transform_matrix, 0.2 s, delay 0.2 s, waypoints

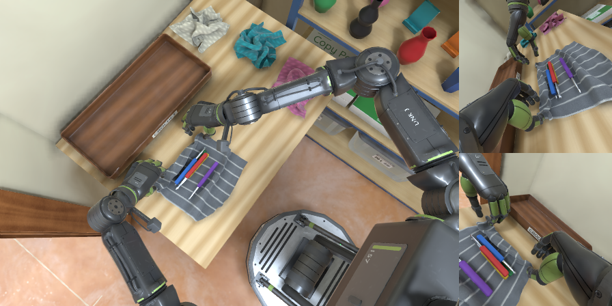R 610 -82 67, 3 19 -98, 96 27 8, 28, tips 15 25 124, 21 69 125, 4 69 125, -13 69 122, -27 71 109. L 622 97 46, 3 -8 -100, -19 98 -8, 27, tips 15 -26 125, 21 -68 126, 4 -68 125, -13 -69 122, -28 -71 109. Base. Camera 375 97 933, 14 -21 -97, -81 -59 1
right matrix: -0.277 0.961 0.028 0.610 0.946 0.267 0.185 -0.082 0.171 0.078 -0.982 0.067; gripper: 0.028; thumb: 0.015 0.025 0.124; index: 0.021 0.069 0.125; middle: 0.004 0.069 0.125; ring: -0.013 0.069 0.122; little: -0.027 0.071 0.109
left matrix: -0.981 -0.190 0.027 0.622 -0.191 0.978 -0.078 0.097 -0.012 -0.082 -0.997 0.046; gripper: 0.027; thumb: 0.015 -0.026 0.125; index: 0.021 -0.068 0.126; middle: 0.004 -0.068 0.125; ring: -0.013 -0.069 0.122; little: -0.028 -0.071 0.109
base: 0.000 0.000 0.000

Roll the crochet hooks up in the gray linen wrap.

right matrix: -0.478 0.877 0.051 0.592 0.874 0.469 0.126 -0.086 0.087 0.104 -0.991 0.078; gripper: 0.029; little: -0.027 0.071 0.110
left matrix: -0.979 -0.201 0.044 0.607 -0.205 0.974 -0.097 0.098 -0.023 -0.104 -0.994 0.069; gripper: 0.028; thumb: 0.015 -0.024 0.125; ring: -0.013 -0.068 0.122
base: 0.000 -0.001 0.000
